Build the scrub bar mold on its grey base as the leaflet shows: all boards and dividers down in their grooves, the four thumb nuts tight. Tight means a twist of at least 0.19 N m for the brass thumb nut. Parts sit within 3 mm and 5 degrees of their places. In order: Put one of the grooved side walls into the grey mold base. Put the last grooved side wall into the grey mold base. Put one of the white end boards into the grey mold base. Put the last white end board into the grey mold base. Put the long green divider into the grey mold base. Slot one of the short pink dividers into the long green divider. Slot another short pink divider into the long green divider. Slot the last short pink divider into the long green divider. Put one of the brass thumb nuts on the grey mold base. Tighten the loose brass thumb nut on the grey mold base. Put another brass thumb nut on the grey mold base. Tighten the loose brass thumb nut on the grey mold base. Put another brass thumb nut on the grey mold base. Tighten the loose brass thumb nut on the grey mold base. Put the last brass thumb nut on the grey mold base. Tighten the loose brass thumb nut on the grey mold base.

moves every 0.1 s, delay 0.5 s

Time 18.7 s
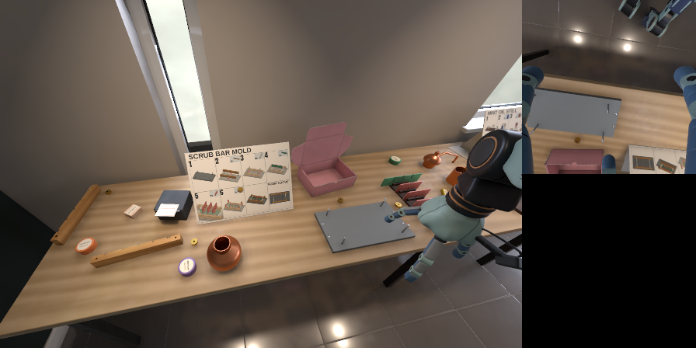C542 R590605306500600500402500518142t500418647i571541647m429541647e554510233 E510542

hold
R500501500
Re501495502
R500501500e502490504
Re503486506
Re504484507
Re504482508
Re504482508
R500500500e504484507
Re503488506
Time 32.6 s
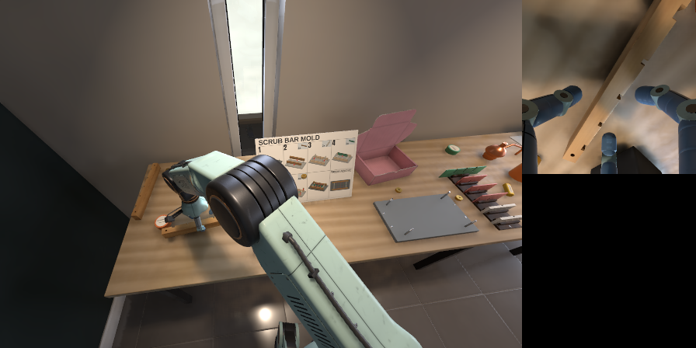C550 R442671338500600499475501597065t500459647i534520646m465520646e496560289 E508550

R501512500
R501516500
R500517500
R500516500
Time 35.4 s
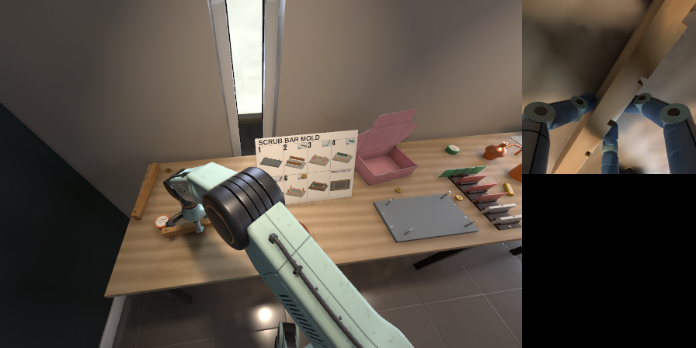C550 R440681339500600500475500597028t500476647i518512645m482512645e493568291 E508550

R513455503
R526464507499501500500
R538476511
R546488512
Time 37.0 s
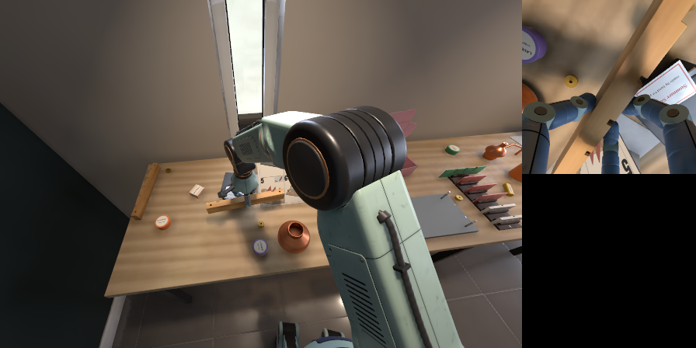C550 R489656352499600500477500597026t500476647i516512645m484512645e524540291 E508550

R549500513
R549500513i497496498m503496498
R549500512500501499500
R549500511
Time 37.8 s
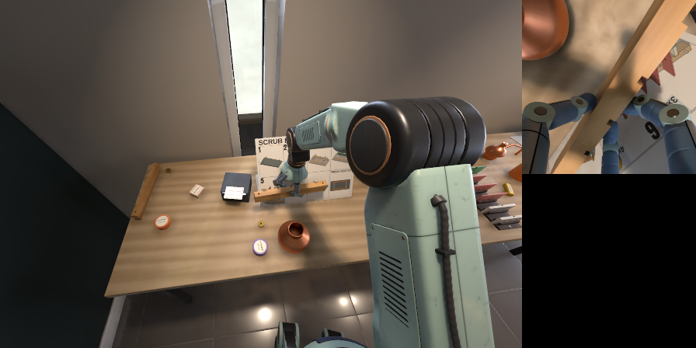C550 R532656364499600500479500598026t500476647i516512645m484511645e544539296 E508550

R550499492
R548498490500501500500
R550498488
R549499487
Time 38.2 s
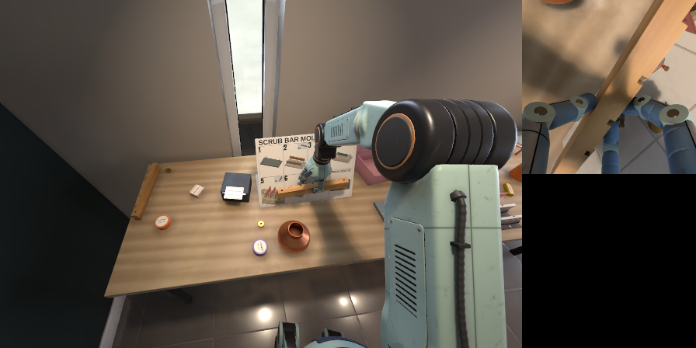C550 R554656367500600500479500598026t500476647i516512645m484512645e554540298 E508550

R549499487
R548498488500501499500
R549498488
R549498487
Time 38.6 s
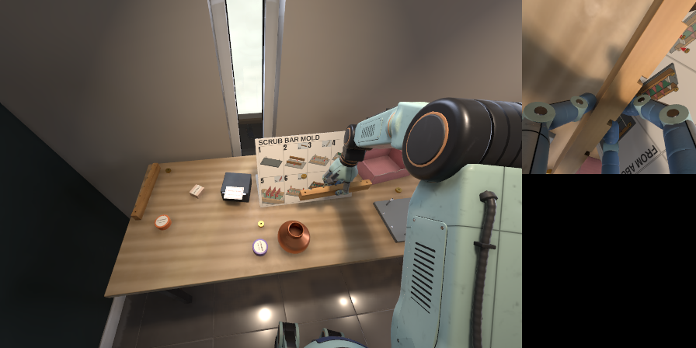C550 R577656364500600500481500598026t500476647i516512645m484512645e565540296 E508550

R549499488
R550499488500501500500
R550499487
R548498487
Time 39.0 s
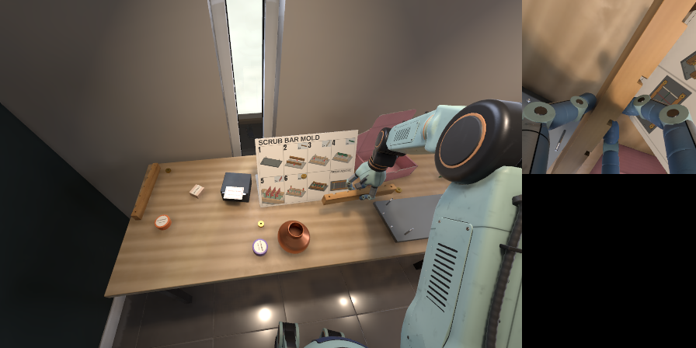C550 R598656359500600500481500598026t500476647i515512645m484512645e574540293 E508550

R548498488499501499500i498495499m502495498
R550498488
R549499488
R549499487
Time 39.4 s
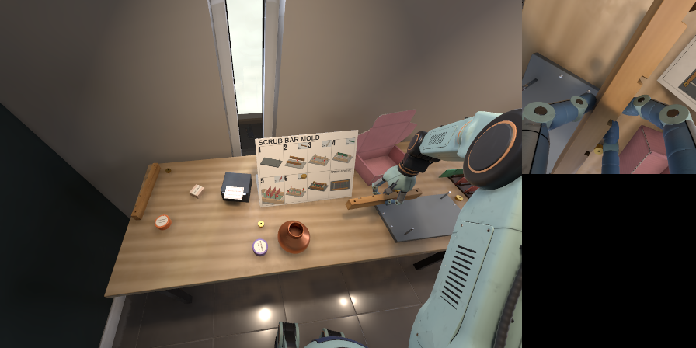C550 R621655353500600501482499598026t500476647i515512645m484512645e585542291 E508550

R548500487501501499500
R546502488
R534508492500501500500
R520513495
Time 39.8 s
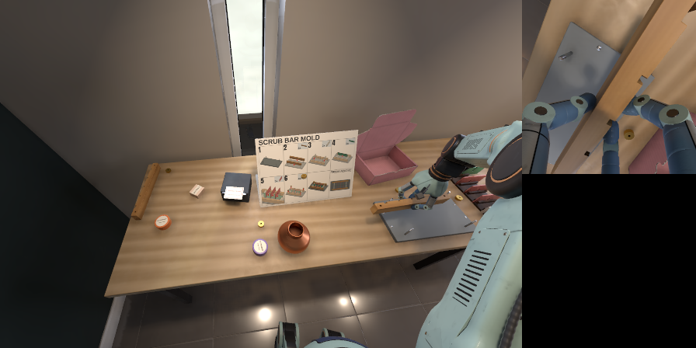C550 R642655348500600500483500599026t500476647i516512645m485512645e595547289 E508550

R508509498
R502503500
R500499501500500499500
hold
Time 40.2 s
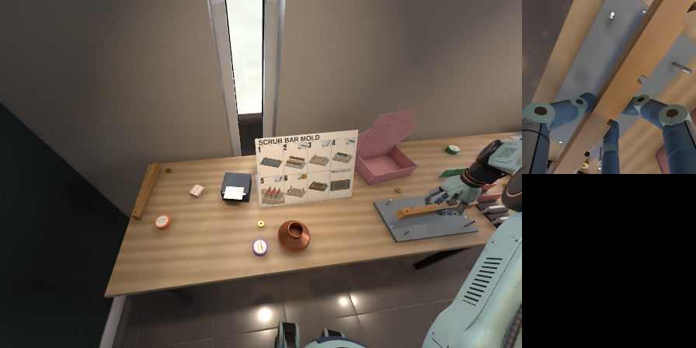C550 R663655342500600500484500599026t500476647i515512645m485512645e607555287 E508550

R500500499
R503501496499500500500
R507501494498501500500
R510501493498501501500
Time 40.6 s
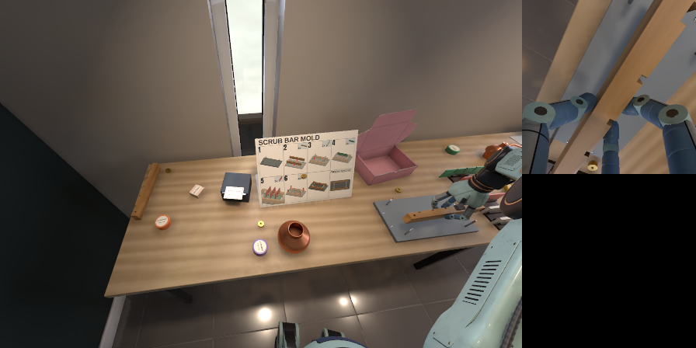C550 R669659341500600500485500599026t500476647i515512645m485512645e610560287 E508550

R509502493498500501500
R505501495
hold
hold
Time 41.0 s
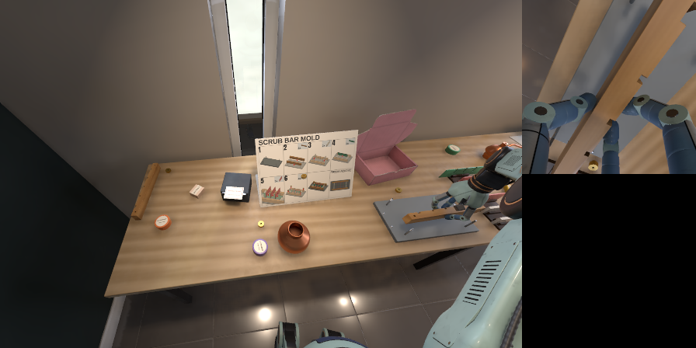C550 R670659340500600500485500599026t500476647i515512645m485512645e611560287 E508550

hold
hold
R501501498500501500500
R501502496
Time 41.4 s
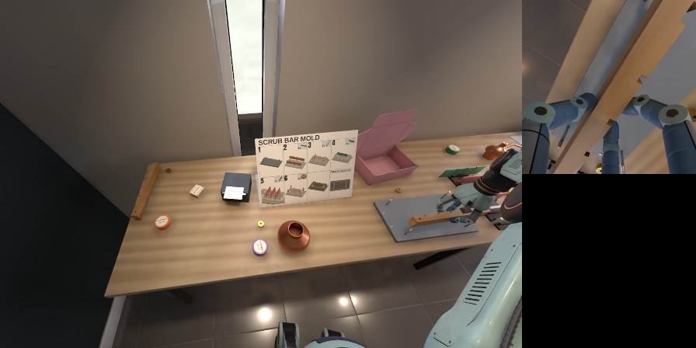C550 R673660337499600497485503599026t500476647i515512645m485512645e613563287 E508550

R500503495
R500503496499501500500
R500502496
R500502496
R500502495500501500500
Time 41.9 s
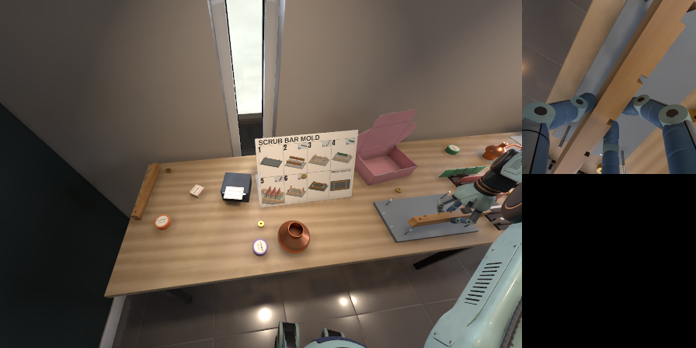C550 R673660337499600497486503599026t500476647i515512645m485512645e613563286 E508550

R500503497
R500504499
R500505500
R500505500
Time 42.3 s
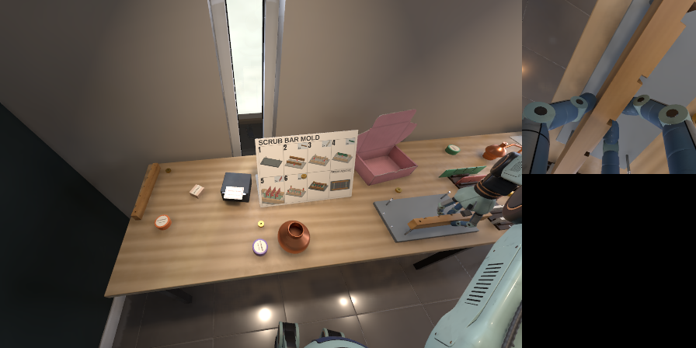C550 R673662335499600496487504599026t500476647i515512645m485512645e613562286 E508550

R500504500
R500501500
hold
hold
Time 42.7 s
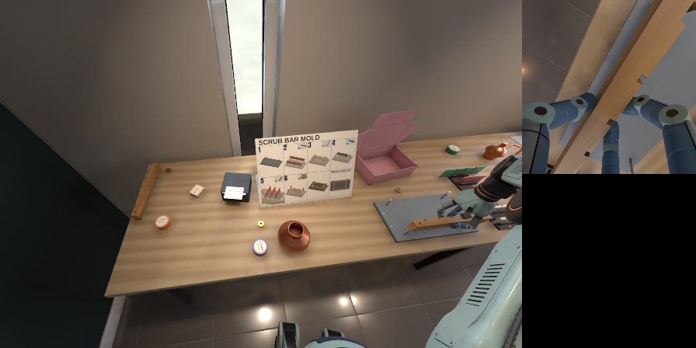C550 R673664334499600496488504599026t500476647i515512645m485512645e614562286 E508550

R500504500
R499508499
R499510499
R500511500
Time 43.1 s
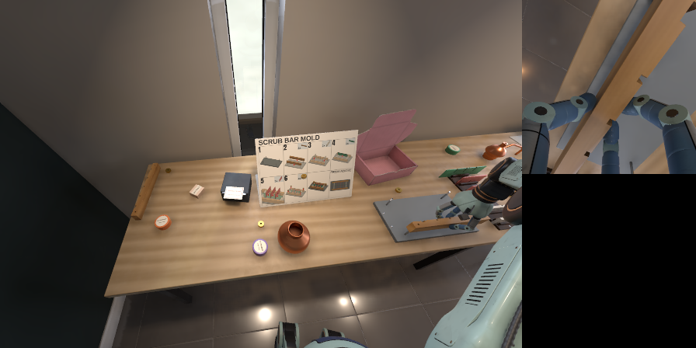C550 R673665334499600496488504599026t500476647i515512645m485512645e614563286 E508550

R500513500
R500513499
R500512499
R500509499
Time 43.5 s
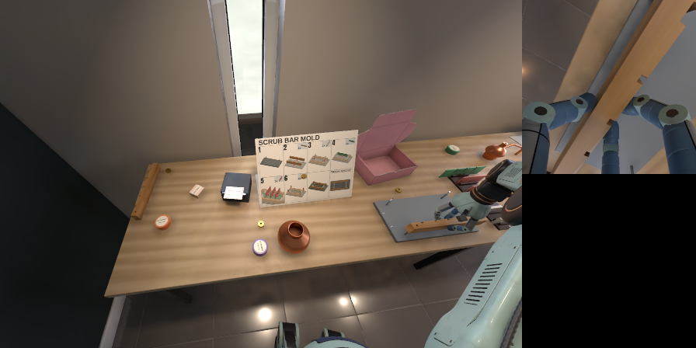C550 R673668333499600496488504599026t500476647i515512645m485512645e614564286 E508550

R500508499
R500507499
hold
hold
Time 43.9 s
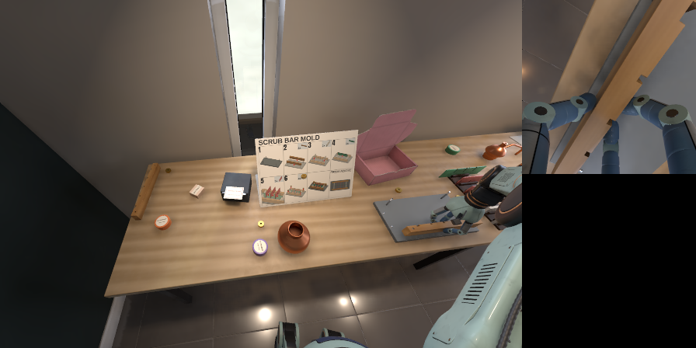C550 R673674333499600496488504599026t500476647i515512645m485512644e615567287 E508550

R500501500t500506498i498497499m501497499
Rt500502500i499499500m501499500
Rt500499500i501500500m499500500
Rt500497500i503501500m497501500
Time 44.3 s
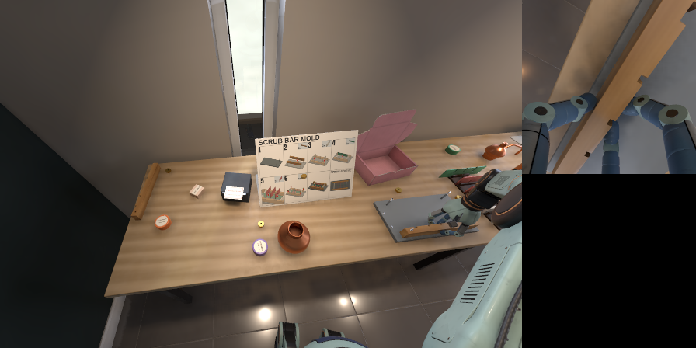C550 R673677333499600496488504599025t500476647i515512645m485512644e616570287 E508550

Rt500495499i505502500m495502500
Rt500486499i517507501m484507501
Rt500489500i516506501m483506502
Ri511504501m489504502
R500500500
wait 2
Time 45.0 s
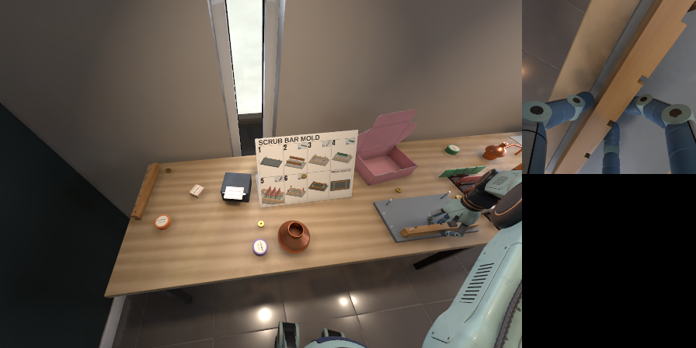C550 R673677333499600496488504599034t500472647i519514645m481514644e616570287 E508550

hold
R500489500
R500476500t500497500i503501500m497501500
R500464499501503500500
R499455500501506500500
R492452500500510500500
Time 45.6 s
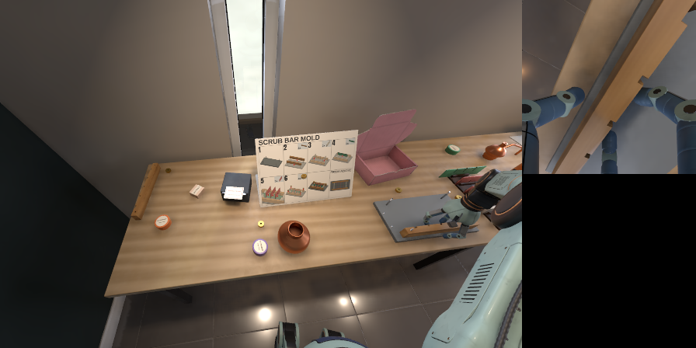C550 R673677333499600496488504599059t500462647i532519646m468519647e616570287 E508550

R483456501499512501500
R469468502500511501500
R458481503500510500500
R451490503500510500500
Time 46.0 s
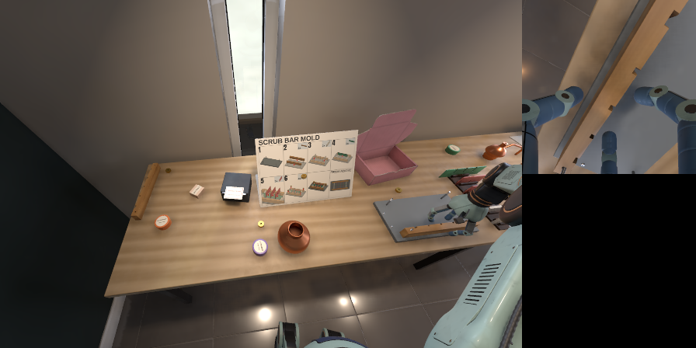C550 R673668333499600497490503599063t500460647i534520646m466520647e614564286 E508550

R450496503500509500500
R450499503500508501500
R450500503500508501500
R450500503500509501500
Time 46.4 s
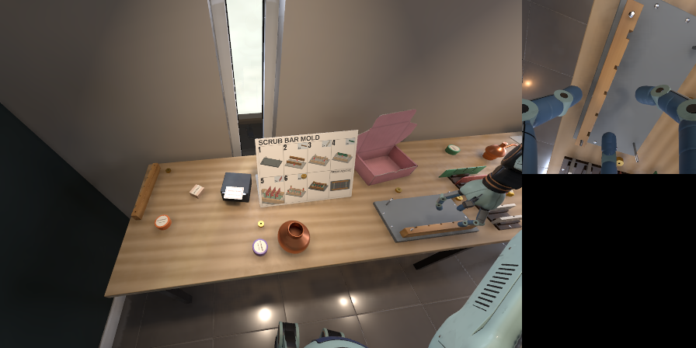C550 R666649333498600498505502600065t500459647i535520646m465520647e607550283 E508550

R449500504500509501500
R449500504500509500500
R449500503500509500500
R450500503500509501500
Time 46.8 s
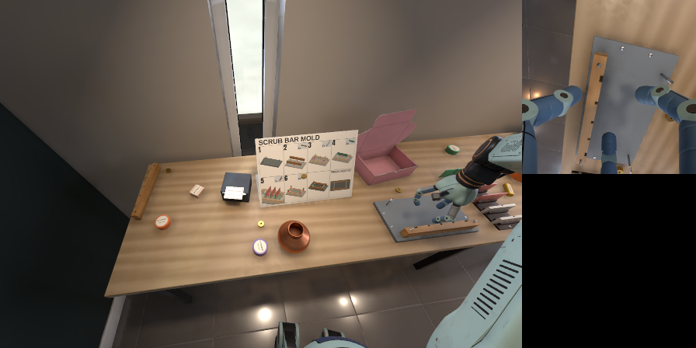C550 R643647335499600498520502598065t500459647i535520646m465520647e594538282 E508550

R450500503500509501500
R450500504500509500500
R450500503500509501500
R449500503500509501500
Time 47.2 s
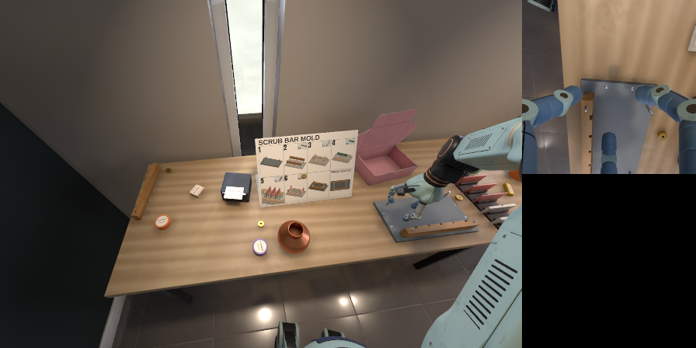C550 R621647336499600499533502594065t500459647i535520646m465520647e582530280 E508550

R449500503500509500500
R450500503500508500500
R450500504500509501500
R450500504500509501500
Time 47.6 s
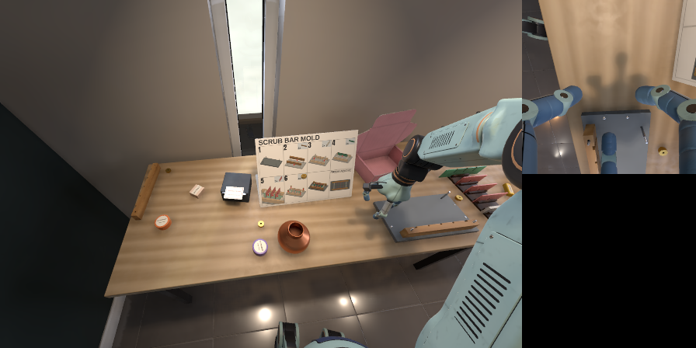C550 R599647338499600499546501589065t500459647i535520646m465520647e572526279 E508550

R450500503500509501500
R450500503500509501500
R450500504500509500500
R451500504500509500500
